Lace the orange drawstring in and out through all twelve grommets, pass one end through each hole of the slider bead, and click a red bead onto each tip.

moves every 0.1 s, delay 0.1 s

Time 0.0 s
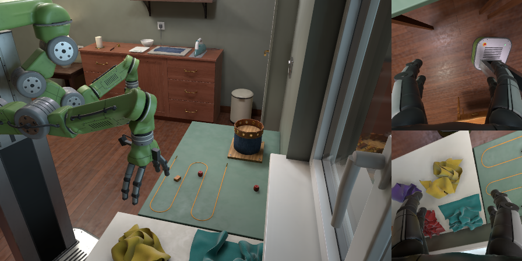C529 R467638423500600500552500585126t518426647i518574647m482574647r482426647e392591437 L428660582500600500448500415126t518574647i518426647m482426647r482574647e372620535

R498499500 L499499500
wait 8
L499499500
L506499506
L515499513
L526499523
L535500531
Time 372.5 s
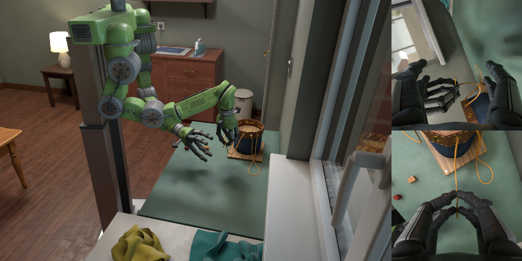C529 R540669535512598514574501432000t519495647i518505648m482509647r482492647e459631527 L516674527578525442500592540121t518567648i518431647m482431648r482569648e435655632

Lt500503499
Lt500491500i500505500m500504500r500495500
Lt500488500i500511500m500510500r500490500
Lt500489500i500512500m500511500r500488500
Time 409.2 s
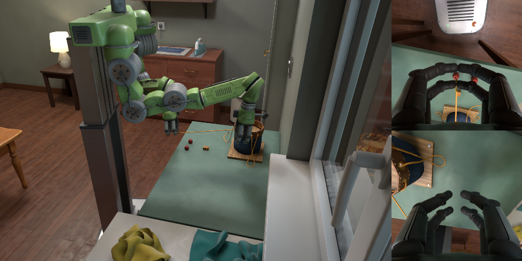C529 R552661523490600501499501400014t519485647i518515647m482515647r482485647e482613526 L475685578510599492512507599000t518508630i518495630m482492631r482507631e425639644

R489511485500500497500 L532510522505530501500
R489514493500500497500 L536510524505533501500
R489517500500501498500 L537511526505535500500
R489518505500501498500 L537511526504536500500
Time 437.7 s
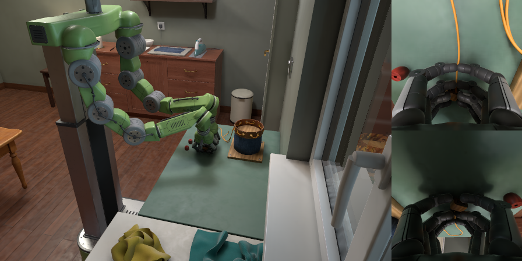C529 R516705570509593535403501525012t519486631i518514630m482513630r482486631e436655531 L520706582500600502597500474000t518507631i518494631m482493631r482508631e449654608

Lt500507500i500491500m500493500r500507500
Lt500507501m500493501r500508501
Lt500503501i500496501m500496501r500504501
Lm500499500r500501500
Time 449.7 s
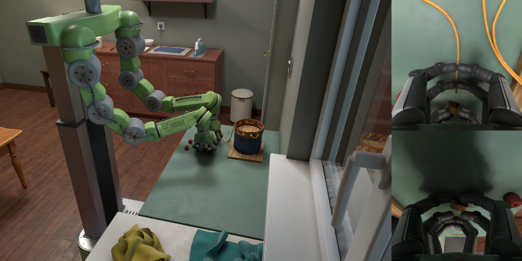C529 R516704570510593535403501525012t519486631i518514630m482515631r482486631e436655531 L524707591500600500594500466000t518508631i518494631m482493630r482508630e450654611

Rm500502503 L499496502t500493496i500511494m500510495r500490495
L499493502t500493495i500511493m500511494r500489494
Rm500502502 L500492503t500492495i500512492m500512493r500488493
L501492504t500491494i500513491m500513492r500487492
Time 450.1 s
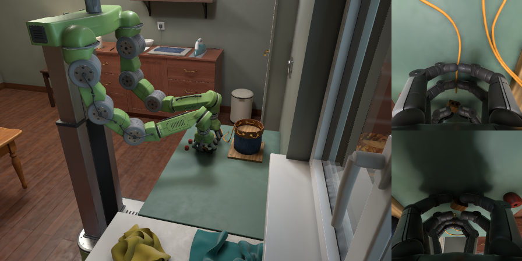C529 R516704570509593535403501525012t519486631i518514630m482515631r482486631e436655531 L524706592500600500594500466000t518508631i518494631m482493631r482508631e450654611

L501492506i500514491m500513491r500486491
L502492509t500490493i500515490m500514490
L502493511m500515490r500484490
L501495507t500489492i500516489m500516489
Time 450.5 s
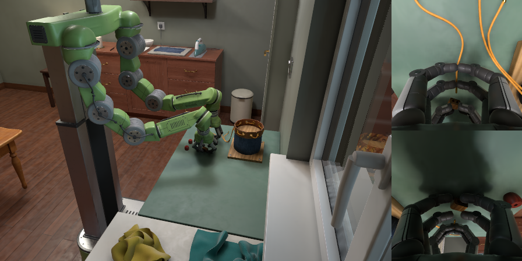C529 R516704570509593535403501525012t519486631i518514630m482514630r482486631e436655531 L525703594500600500594500466000t518507631i518494631m482493631r482508631e451653611

Li500517488r500483489
L499499500m500517488
hold
Rm500502503
hold
R498501499 L500499499
R498496499 L501500497500503500500
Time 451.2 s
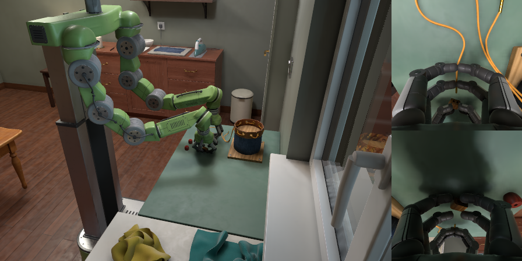C529 R516704570509593535403501525012t519486631i518514630m482514631r482486631e436655531 L525701596500600500594500466000t518507631i518495631m482493631r482508631e451652612

R498492499500501500500 L503500496500506500500
R498492499500503500500m500501501 L504500494500509500500
R498496499500504500500m500499498 L505499493500510500500
R498498500500505500500m500498498 L505500493500510500500
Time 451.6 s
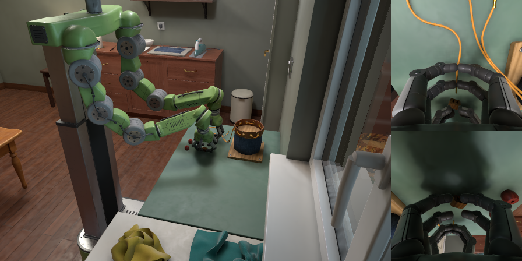C529 R516702570510593535404500526012t519486631i518514630m482516633r482486631e435655531 L527702595500600500591500459000t518507631i518495631m482493631r482508631e452652611

R498499500500505500500 L505500494499509499500
R498499499500504500500m500499499 L504500494499509499500
R497499499500504500500 L505500494500510500500
R497499499500505500500 L505500493500510500500
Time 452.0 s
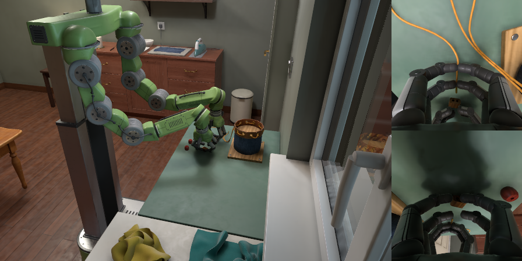C529 R515702570512593534406500533012t519486631i518514630m482514631r482486631e434655531 L529702592500600500585500447000t518507631i518495631m482493631r482508631e455652610

R498500499500505500500 L505500493500509500500
R498500499500505500500 L504500493500509499500
R498499499500505500500 L504500493500509499500
R497499499500505500500 L502501492500508499500
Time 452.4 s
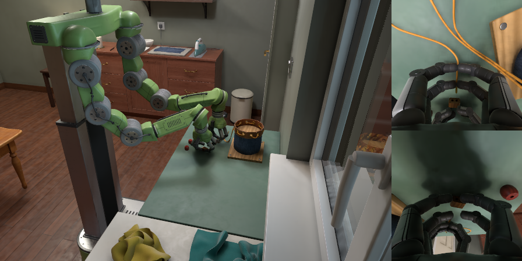C529 R515702570514593533408500538012t519486631i518514630m482514631r482486631e432656531 L531702590500600500578500437000t518507631i518495631m482493631r482508631e457651609

R498499499500505500500 L498503492500506500500
R498499499500504500500 L493505490
R498499499500504499500 L490505488
R497499499500505499500 L488505489
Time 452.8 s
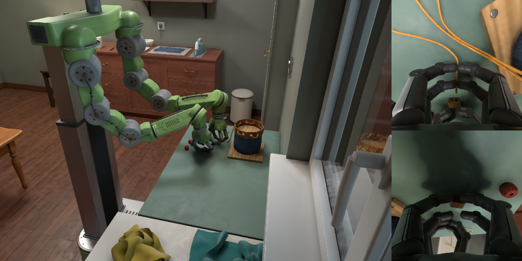C529 R515702569516593532411500545012t519486631i518514630m482514631r482486631e431656531 L532703587500600500571500430000t518507631i518495631m482493631r482508631e458652608

R497499499500505500500 L490503491
R498499499500505500500 L494501495
R498500499500505500500 L498500498500501500500
R498500500500505500500
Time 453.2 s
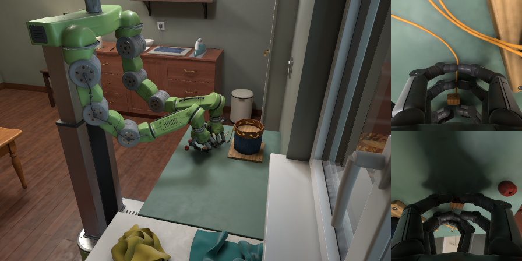C529 R514702569519593531414501551012t519486631i518514630m482514631r482486631e429657530 L528705583500600500571500430000t518507631i518495631m482493631r482508631e455653607

R498499500500504500500
R498499499500504500500
R498499499500505500500
R497500499500505500500
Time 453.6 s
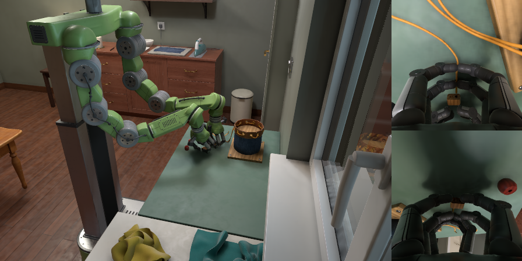C529 R514702569521593529418500557012t519486631i518514630m482514631r482486631e427657530 L528705583500600500570500429000t518507631i518495631m482493631r482508631e455653607

R497500500500505500500
R498499500500505500500
R499498499500505500500
R498499499500504500500
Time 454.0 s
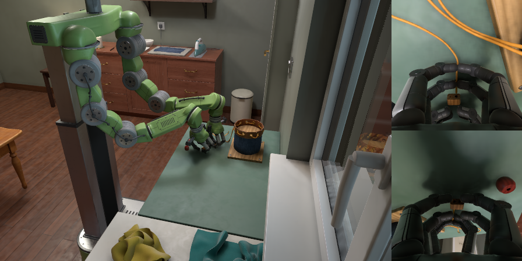C529 R513702569523593528422500563012t519486631i518514630m482514631r482486631e426658530 L528705583500600500570500429000t518507631i518495631m482493631r482508631e455653607

R498500499500504500500
R498502500500503500500
R498504499500502500500
R498507499500501500500
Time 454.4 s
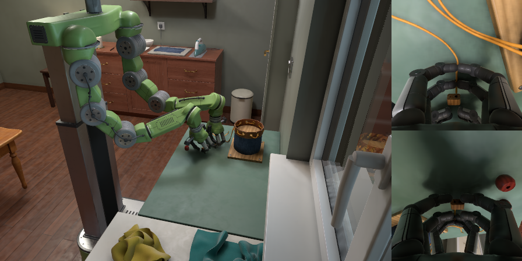C529 R513702568524593526426500567012t519486631i518514630m482514631r482486631e425658530 L528705583500600500570500429000t518507631i518495631m482493631r482508631e455653607

R499507500
R499505500
hold
hold
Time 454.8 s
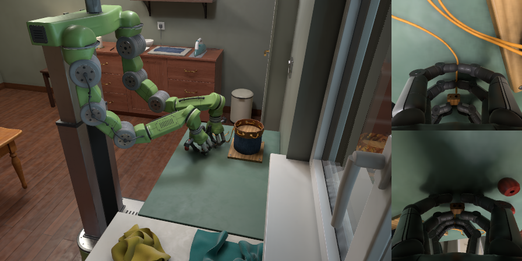C529 R513704568524593526426500568012t519486631i518514630m482514631r482486631e425658530 L528705583500600500570500429000t518507631i518495631m482493631r482508631e455653607

R499501500
hold
hold
Rm500501501
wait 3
Rr500499501
hold
L497499498500499500500
L494499497500498500500
Rm500502501 L494499496500498500500
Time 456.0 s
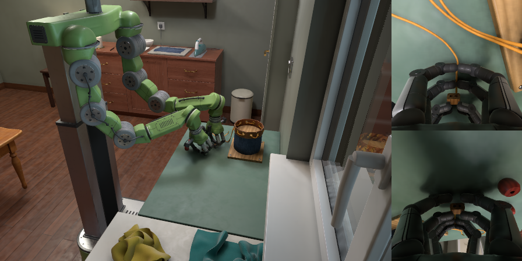C529 R513704568524593526426500568012t519486631i518514630m482514630r482486630e424659530 L528705582500600500571500429000t518507631i518495631m482493631r482508631e455653607

L494500496
L496500496
L496500497
Rm500502502 L497499498
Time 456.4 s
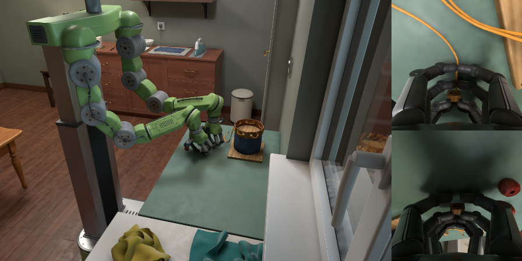C529 R513704568524593526426500568012t519486631i518514630m482514630r482486630e424659530 L526705581500600500572500431000t518507631i518495631m482493631r482508631e454653607

Rr500499502
hold
hold
Rr500498501
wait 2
L498499499
L497499497
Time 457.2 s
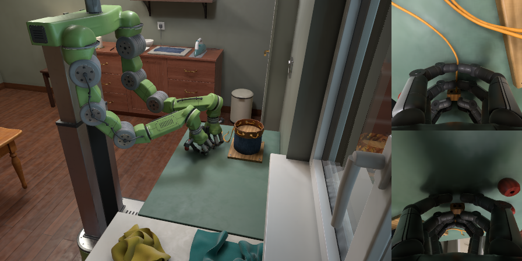C529 R513704568524593526426500568012t519486631i518514630m482514631r482486631e424659530 L525705580500600500572500431000t518507631i518495631m482493631r482508631e453653607

L495500495
L493500494
Rr500498501 L493499494
L496499496
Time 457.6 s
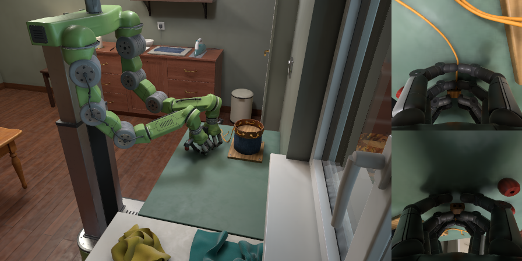C529 R513704568524593526426500568012t519486631i518514630m482514631r482486631e424659530 L523706579500600500572500431000t518507631i518495631m482493631r482508631e452653607

hold
Rr500498501
hold
Lm500517489
Rm500503501 Lt500493494i500511492m500511492r500488492
Lt500501498i500500497m500501497r500498497
Lt500506499i500492499m500494499r500505499
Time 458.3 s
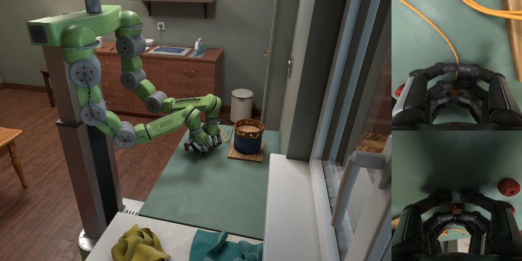C529 R513704568524593526426500568012t519486631i518514630m482514631r482486631e424659530 L523705578500600500572500431000t518507631i518495631m482493631r482508631e452653606

Lt500507500i500491500m500493500r500507500
Lm500493501r500507501
Lt500502501m500497501
Rm500501502 Lr500501500
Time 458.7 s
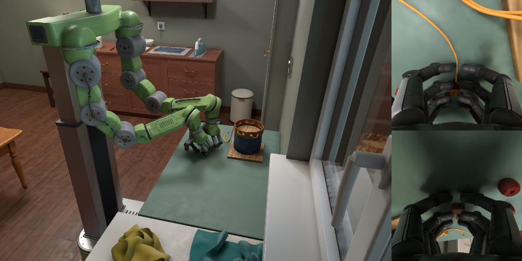C529 R513704568524593526426500568012t519486631i518514630m482515630r482486630e424659530 L523705578500600500572500431012t518514630i518486630m482486630r482514630e452653606

hold
L502500502
L505501505
L506501507
L505501507
